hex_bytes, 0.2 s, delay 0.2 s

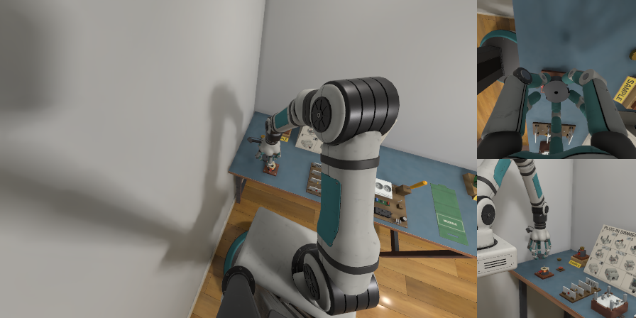R 149 784 456, 0 100 0, 93 0 38, 42, tips 0 -29 147, 27 -9 147, 16 24 147, -18 23 147, -37 -12 146. Base. Camera 1738, 0 87 49, 100 0 0

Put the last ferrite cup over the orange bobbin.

79F88682E8007F3987D3C800800800800800800800800800800800800800800800800800800
